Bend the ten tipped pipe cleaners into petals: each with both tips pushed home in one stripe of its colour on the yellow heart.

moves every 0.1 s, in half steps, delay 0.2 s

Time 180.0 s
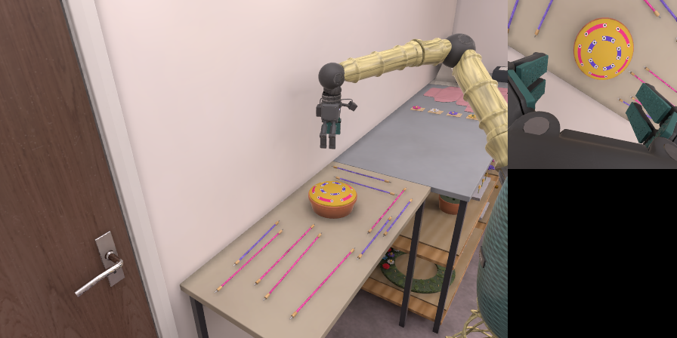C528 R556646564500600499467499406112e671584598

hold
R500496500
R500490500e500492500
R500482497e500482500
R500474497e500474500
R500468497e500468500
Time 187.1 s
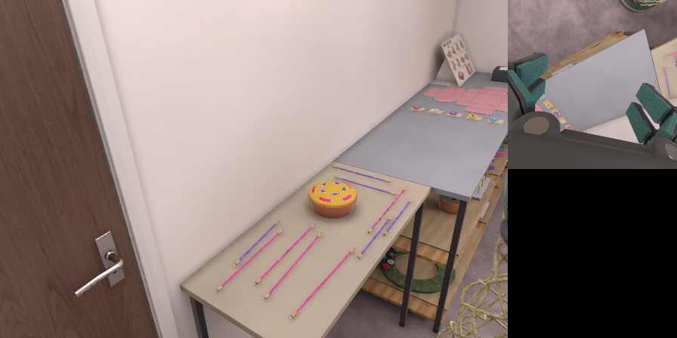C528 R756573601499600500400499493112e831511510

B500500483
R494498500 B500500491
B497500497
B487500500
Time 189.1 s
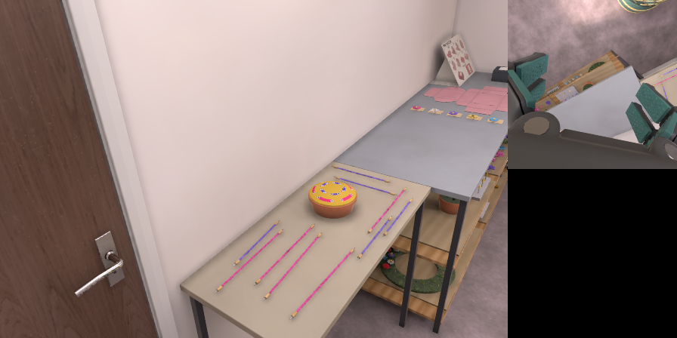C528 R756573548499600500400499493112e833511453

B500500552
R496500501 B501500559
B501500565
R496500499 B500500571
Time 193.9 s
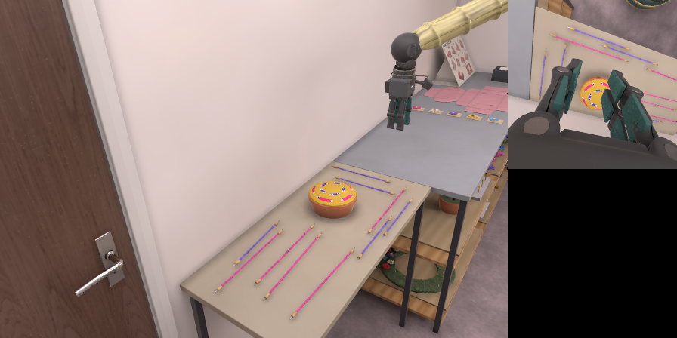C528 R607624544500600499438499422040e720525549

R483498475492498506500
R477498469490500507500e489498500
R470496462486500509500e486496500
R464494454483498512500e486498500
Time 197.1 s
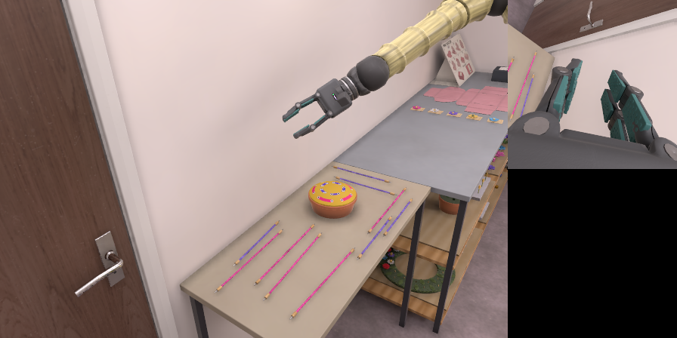C528 R517598484415550485450429549040e668536548

R518552490498520465500e462524493
R520546503502518463500e469524498
R520540520504516465500e475528500
R523536531505512466500e480536503
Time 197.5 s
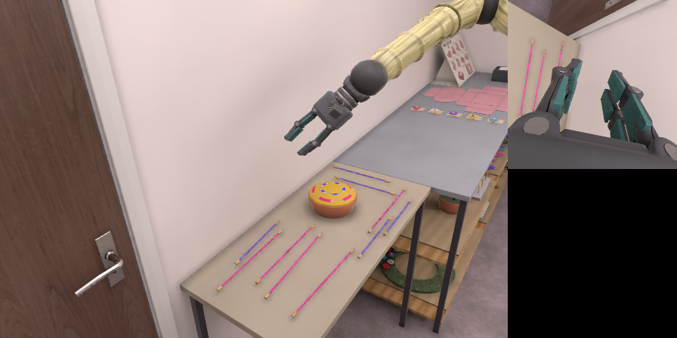C528 R521609483430571497441445559040e660541548

R524530538507510467500e486538506
R529528539507508467500e490536507
R530526535504506467500e492532506
R533522529502504469500e496532507
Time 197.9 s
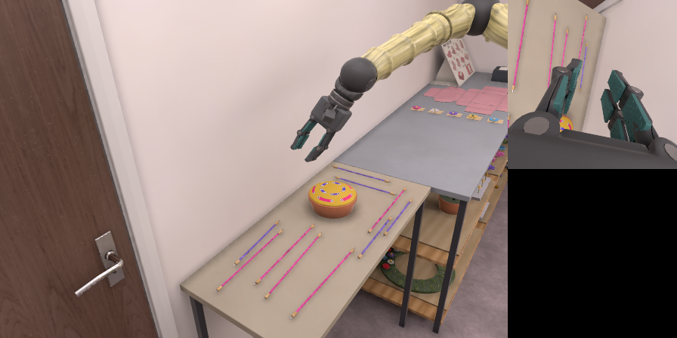C528 R528617491453588505433461563040e657549549

R533518524501502470500e494532506
R533516521500500472500e493530504
R533512518498498473500e496526504
R530510515498496476500e500524506
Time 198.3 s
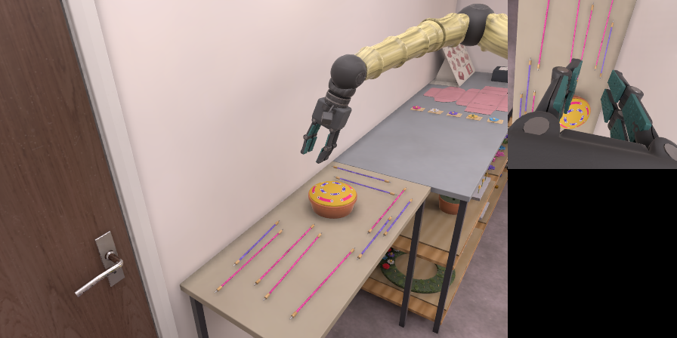C528 R535621496471596504427475563040e656556550

R528508511497496480500e499524504
R527506510497498480500e497522503
R524504510497498483500e494516500
R520502505497496486500e499512501
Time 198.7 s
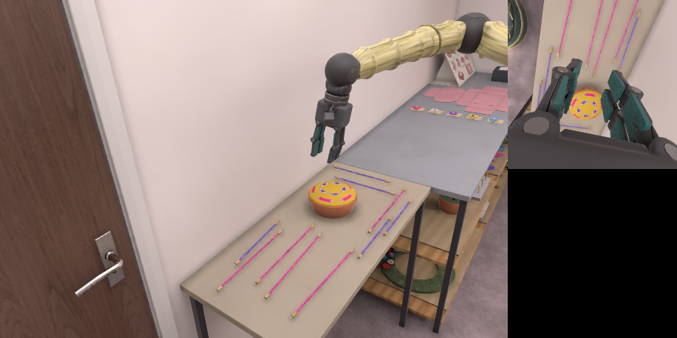C528 R542623498488599501422490562040e656561551

R517500503497496489500e499512501
R513500504498498490500e499510501
R509500503499498493500e497506500
hold
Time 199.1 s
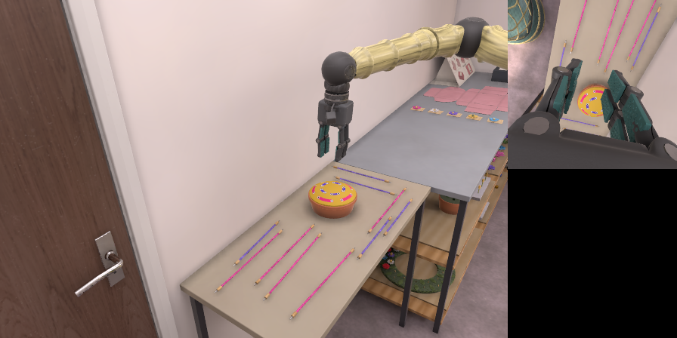C528 R546623499497600498420498560040e656564552

hold
hold
R496526504
R489554511499500499500
R485578516
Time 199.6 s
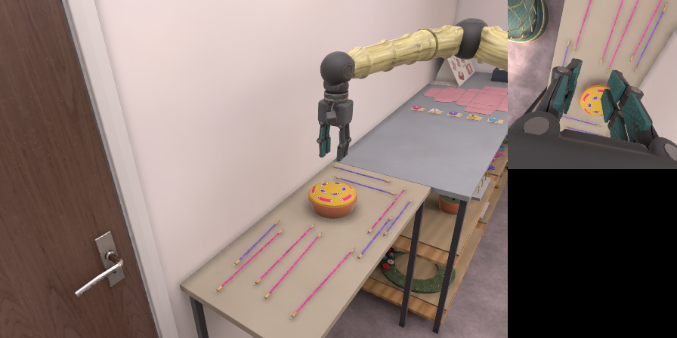C528 R546624500498600498420499559040e655565552

R480592517e489550500
R479598519
R479598519
R480594520
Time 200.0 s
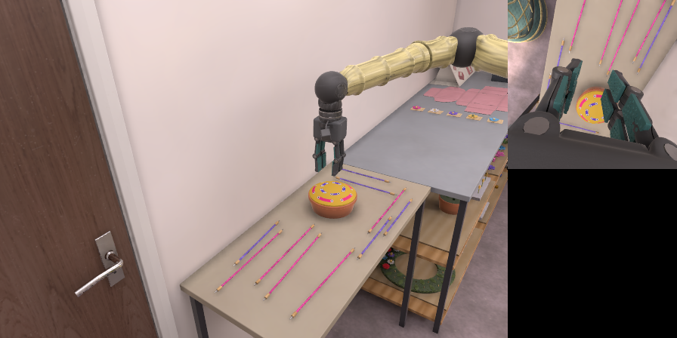C528 R542645504499600497420501559040e652575552

R482590519
R483592517e483550492
R485596513e486554492
R489600509500502500500e483554489
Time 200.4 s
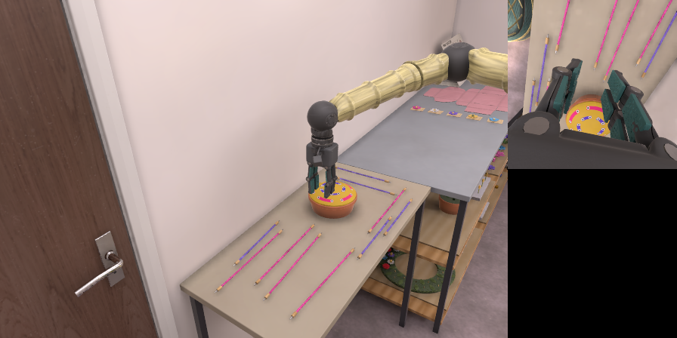C528 R538663508499600497420501559040e649585550

R492598506e486550489
R494590503e490544490
R497576497e494540492
R500554497
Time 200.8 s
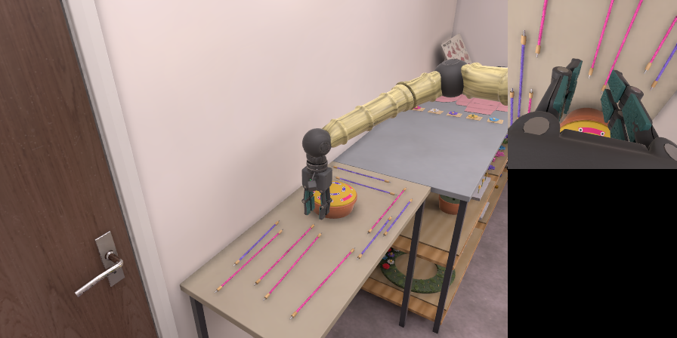C528 R536685510500600497420502560040e645597548

R500534500
R500516500
hold
hold
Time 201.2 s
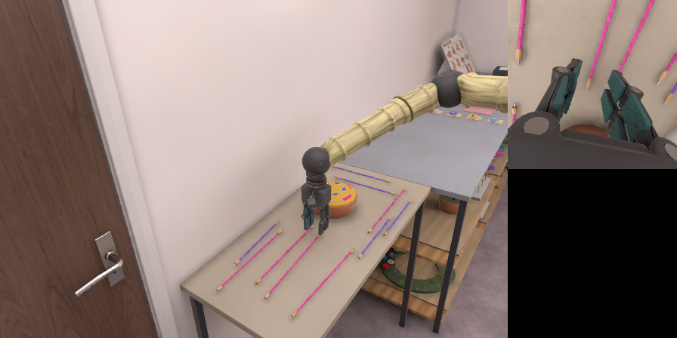C528 R536696510500600497420501560040e644601547

R499516499501500501485
R499536499501500501479
R501538499
R500526500
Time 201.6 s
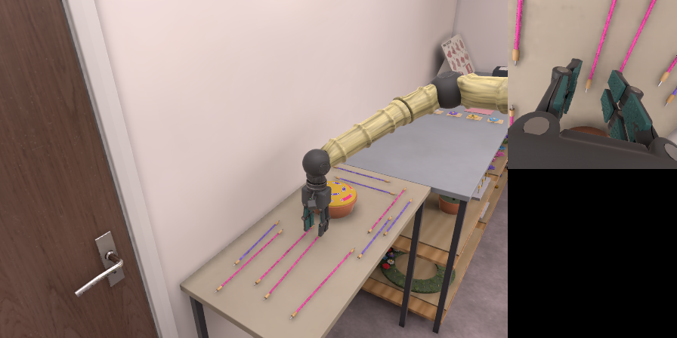C528 R536699510499600498420500560034e644603546

R500514500501500501500
hold
hold
hold
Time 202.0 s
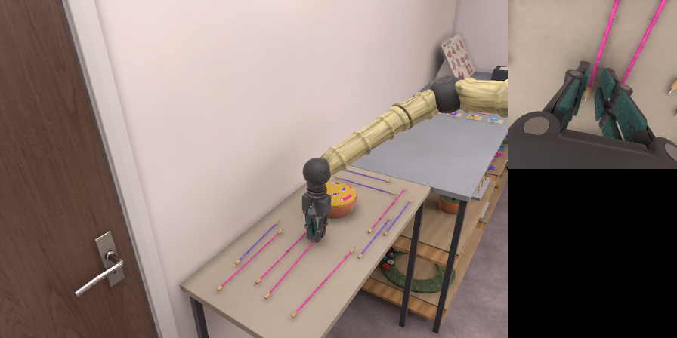C528 R536704510498600499420500560019e644605545

R500502500
R501506499
R500510497
R499512499
R500510500
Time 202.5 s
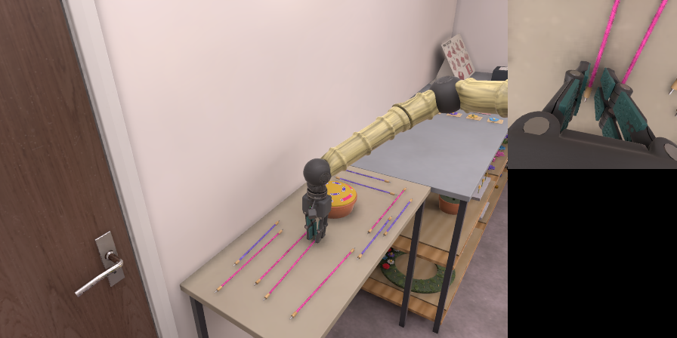C528 R536705510498600499420499560019e643605545

R500510500
R500510500
R500500500
hold
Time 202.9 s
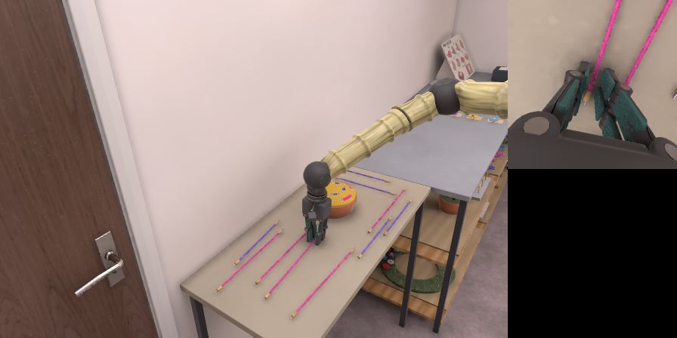C528 R536707510498600499420499560019e643606545

R500500500
hold
hold
hold
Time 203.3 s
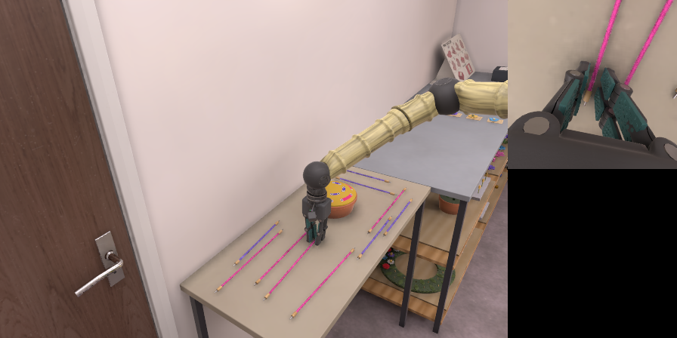C528 R536707510498600499420499560019e643606545

R499504499499502499500
R497510497
hold
R500510497499500501491
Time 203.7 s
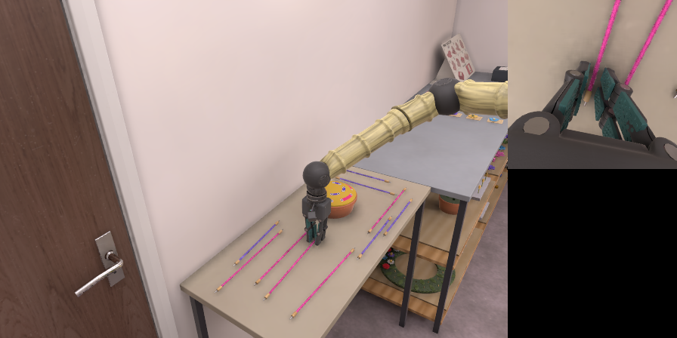C528 R536707510499600498421500561019e643606545

R500510497499500501491
R500510497497500500491
R497508500499500501491
R499508499499500501500
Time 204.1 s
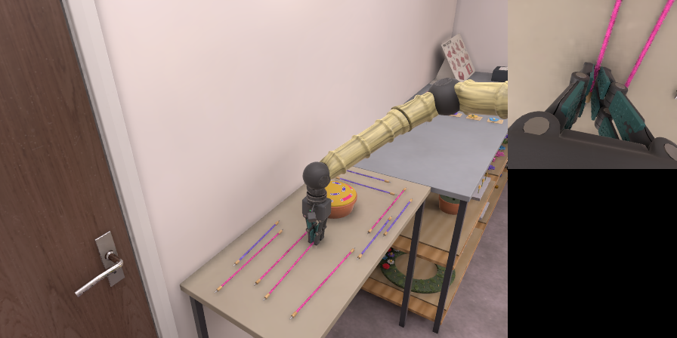C528 R536707510499600498421501561010e642606544

hold
hold
hold
hold
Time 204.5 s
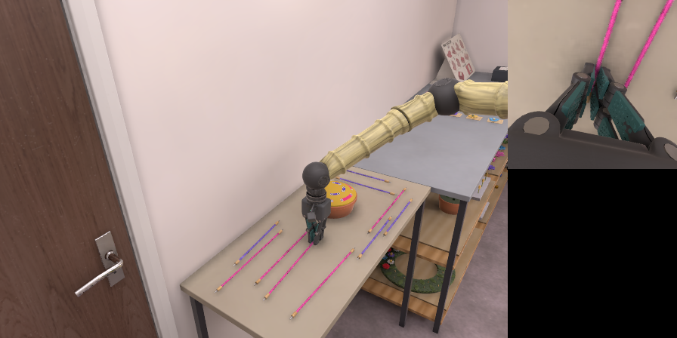C528 R535707510499600498421500561007e642606544

R501492501509500514500
R504478501520500528500
R509462503529502536500
R510458501532502542500
R507458499537500548500e529460519
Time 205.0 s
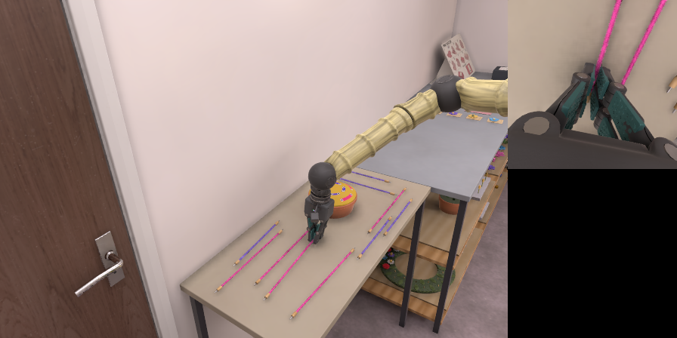C528 R536704510486599509422483560007e648601548

R508462500540500550500e506446508
R507462501539502552500e487442499
R507462501537504550500e479456493
R504462501532508551500e483498492
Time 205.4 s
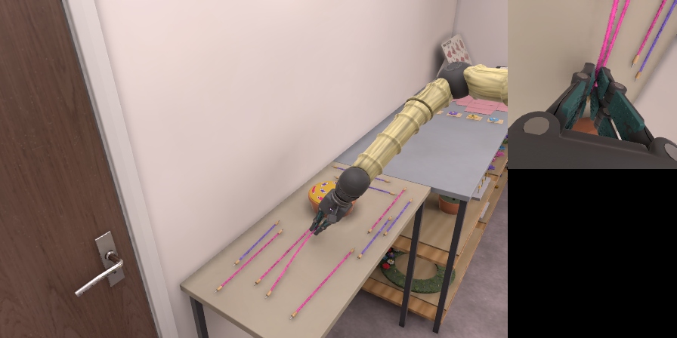C528 R538695511453580536436441549007e651590551

R500464503525514552500
R500468508513524549500
R500466511502534549500
R499468516488542544500
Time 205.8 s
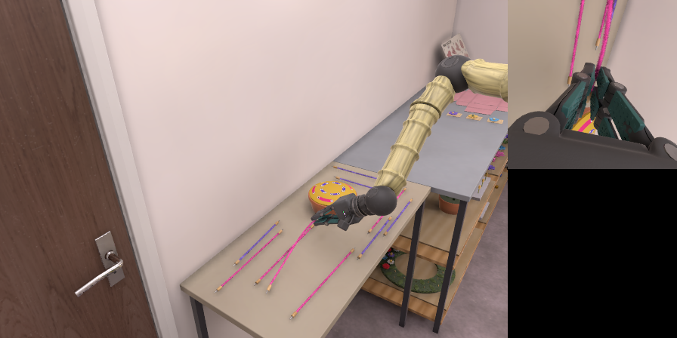C528 R539686511431545557473412538007e650595550

R499472518476546538500
R502476521469548534500
R504480521466550529500
R504482518468550524500
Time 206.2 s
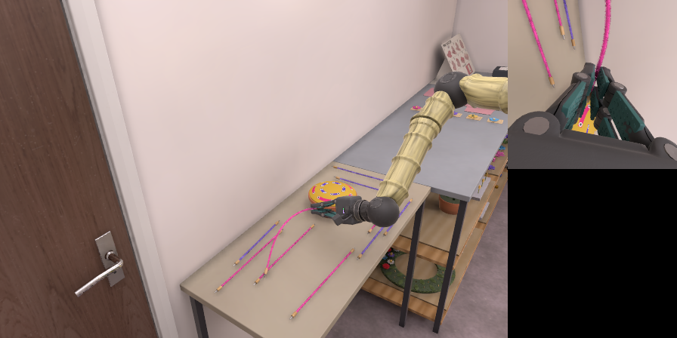C528 R539680515441536572515417554007e650607549

R504482516471548524500e500548486
R506480517473550524500
R509480520475552523500
R510480518475552517500
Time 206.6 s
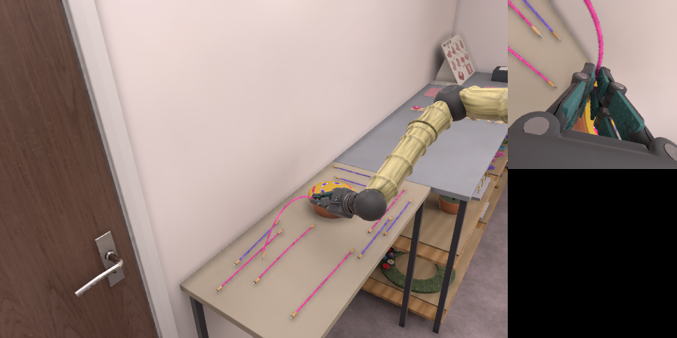C528 R540676518460544581547435559007e650617546

R509478520476552510500
R507478518479546502500
R504482516482536496500e479502488
R502488510486524495500e479486493
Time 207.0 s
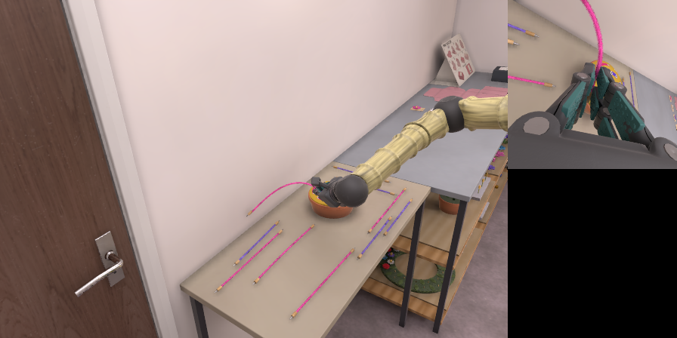C528 R543672523487556582575452545007e647622543

R500490506491516494500e480476497
R500492503496508496500
hold
hold
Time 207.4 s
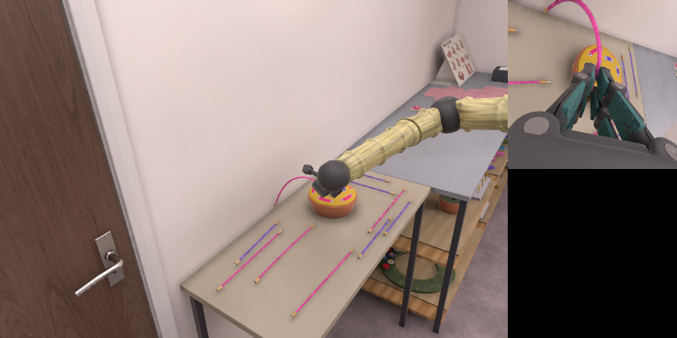C528 R543669525503564577580453536007e643619542

hold
hold
R500500500
R501502501
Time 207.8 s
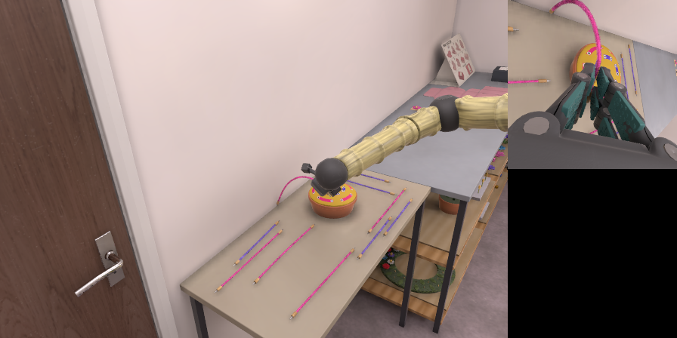C528 R543669525504564577580452536007e643619542

hold
hold
hold
hold
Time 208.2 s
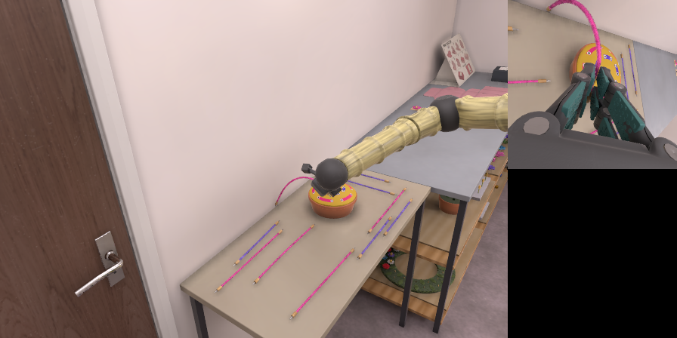C528 R543669525504564577580452536007e644619542

R496506513514490505500e499466510
R490514527527480512500e502452516
R488520538537472517500
R486524543543466519500
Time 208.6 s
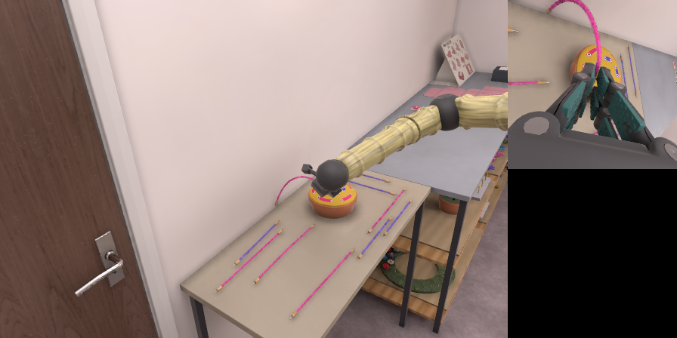C528 R542671528495555583580452537007e644613543

R486524543543466519500
R486522537538470518500
R490516524528478514500
R495510514518486507500
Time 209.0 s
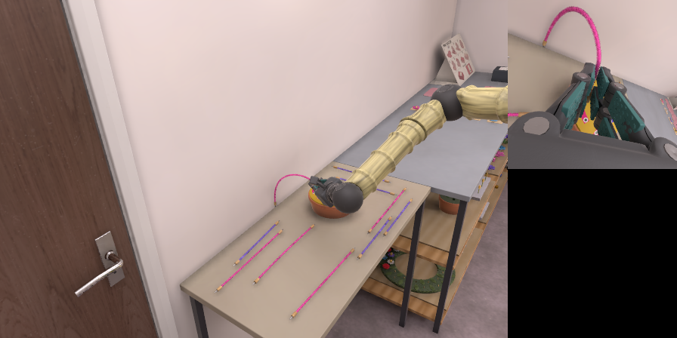C528 R540675537471529591577451540007e647611546

R499504507509492503500
hold
hold
hold
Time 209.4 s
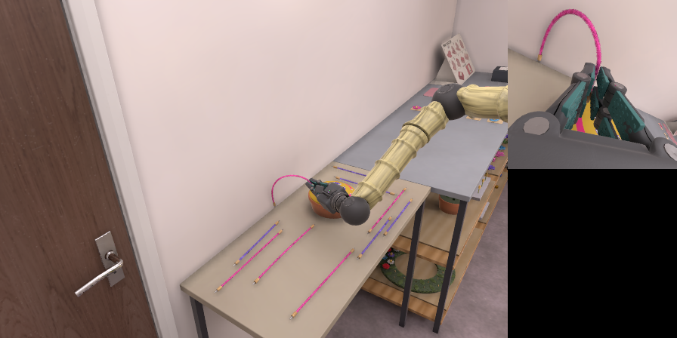C528 R539677540461516591576449541007e648611547

hold
R492506520
R485514541
R485520547501500501500
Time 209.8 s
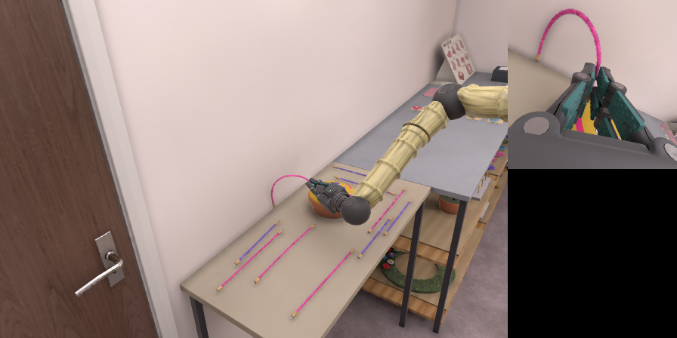C528 R538677540461516591576450541007e648611547

R488522541
R495518528
R500512514
R503508506
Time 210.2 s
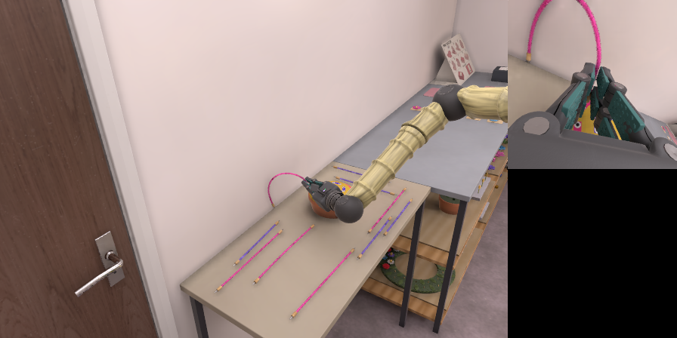C528 R536682551461515591576450541007e649612547

R501504501
R503506500
R506508500
R507508499
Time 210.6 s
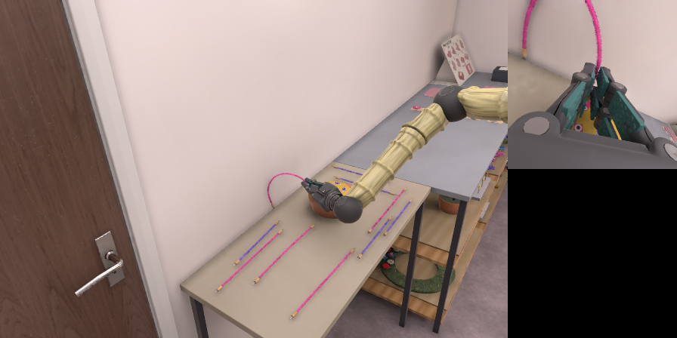C528 R536684551461515591576450541007e649613547

R506512500497502500500
R506510500
hold
hold
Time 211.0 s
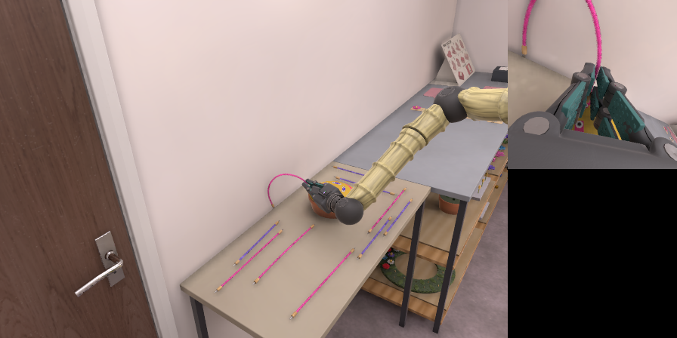C528 R537685551462515591577450541007e650614547

R508514500497502497500
R511520500494502497500
R514526500493502496500
R517530500
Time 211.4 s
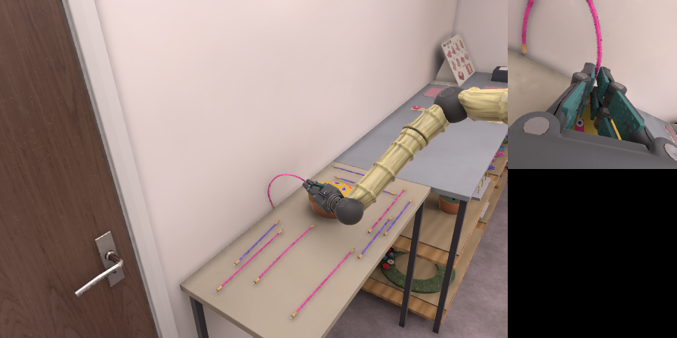C528 R537685551462516591577450541007e650614547

R514524500494504497500
hold
hold
R506512497
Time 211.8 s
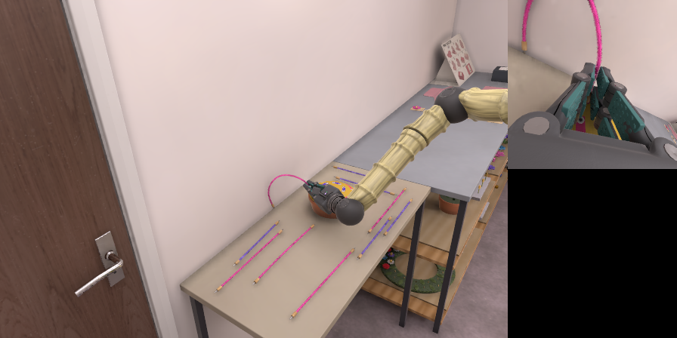C528 R538686552462516591577450541007e650614547

R500502497494502497529
R500500497494502497500
R499496499
hold
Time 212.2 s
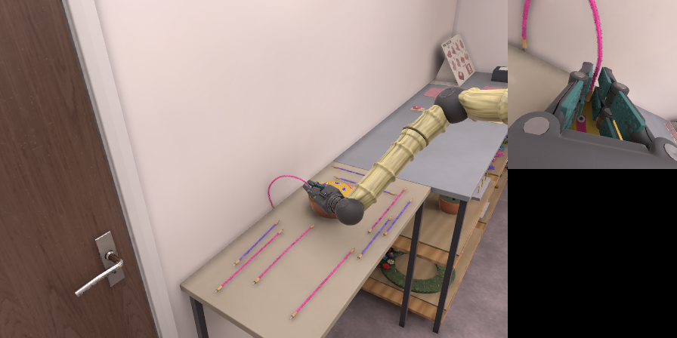C528 R538687552463518591576450541033e651614547

R501496496
R508492480500498497500
R515484462499496496504
R519468449496490493500
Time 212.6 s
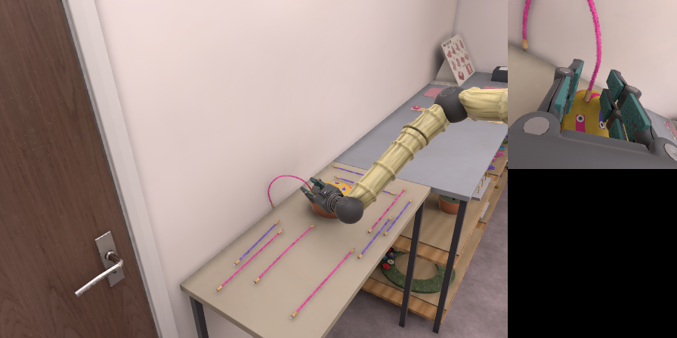C528 R539686550463519591576450542036e651613547

R519450449493484487500
R514434466491476483500e543442531
R503422483488470480500e553426535
R493426504488466478500e563418536
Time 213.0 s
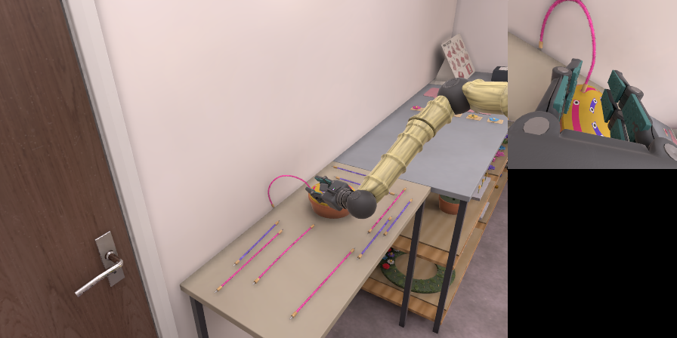C528 R542675540454528584565446553040e656605552

R483438517488462478500
R476468527488458478500
R472500534487458479500
R462530544490462482500
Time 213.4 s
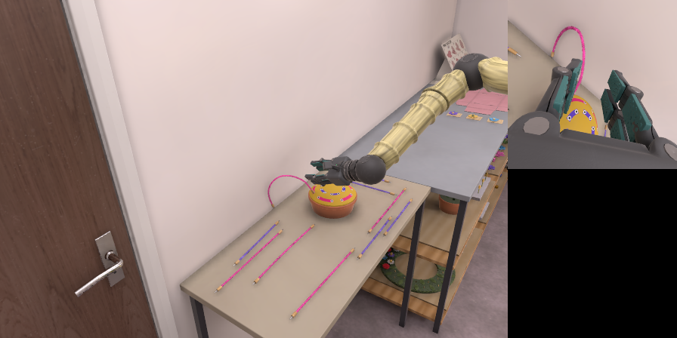C528 R539663542439543566538443573040e669588558

R451548550493470487500
R444554546494480492500
R445548539496486496500
R454538525499484499500
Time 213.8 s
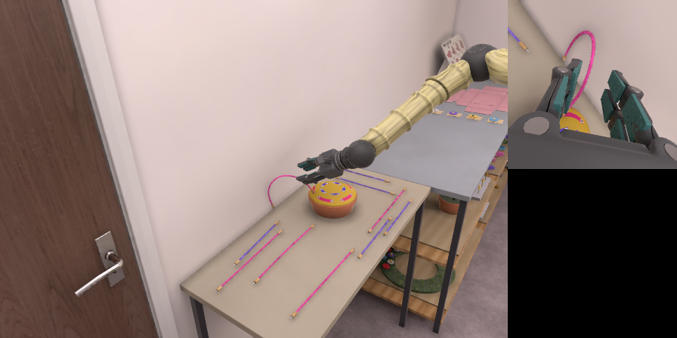C528 R529672552431554549515445582040e670586558

R463530509500476500500
R479520490500462500500
R491510475500450500500
R505502466500442500500
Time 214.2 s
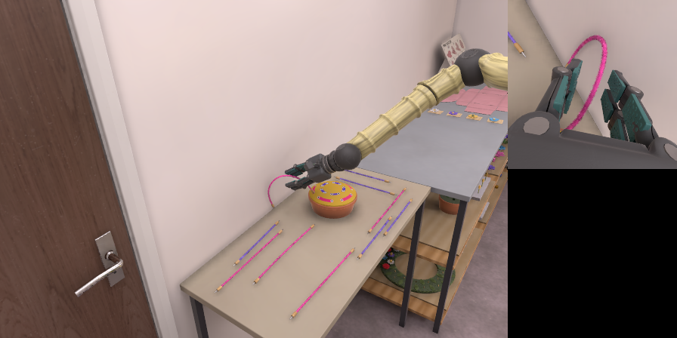C528 R521679554422554531494445583040e667588557

R515496462500440500500
R522492469500450500500
R531486480500462500500
R540480491500476500500
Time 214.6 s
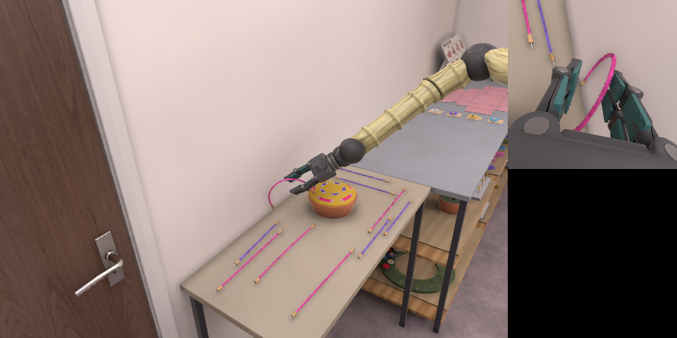C528 R523678547416554501466445576040e673583559

R545470499500488500500
R550470504
R545468505
R541474504
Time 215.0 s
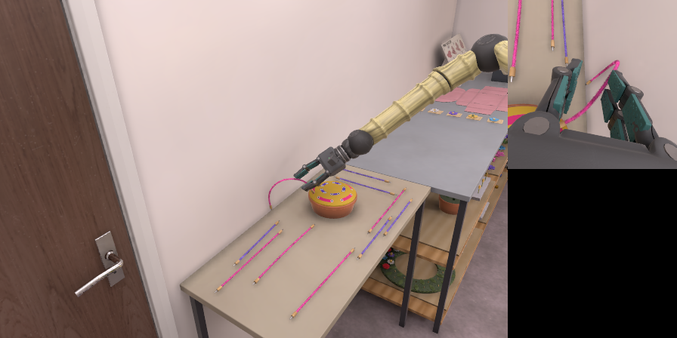C528 R533672546416554492457445572040e682577561

R534478502
R523484503
R513490501
R504494501
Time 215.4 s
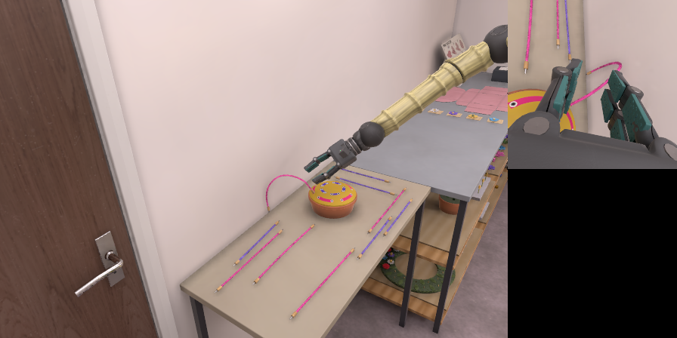C528 R541667547416554492457445572040e690572562

hold
hold
hold
hold
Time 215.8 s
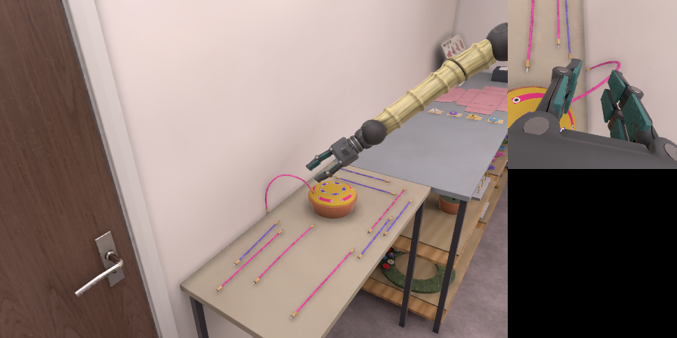C528 R541667547416554492457445572040e691571562

hold
hold
hold
hold
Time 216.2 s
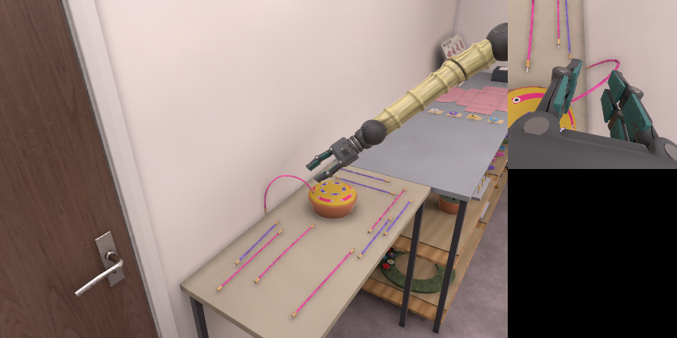C528 R541667547416554492457445572040e690571562

hold
hold
hold
hold
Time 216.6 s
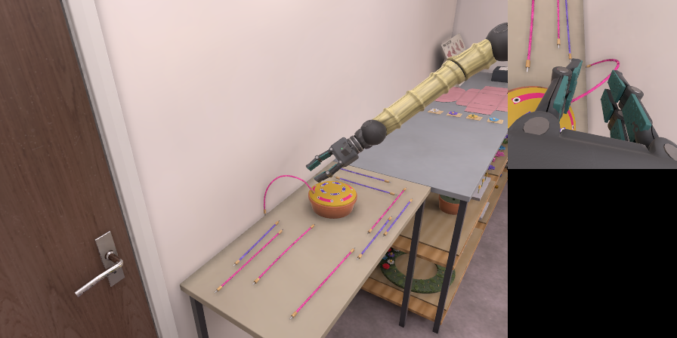C528 R541667547416554492457445572040e690571562

hold
hold
hold
hold
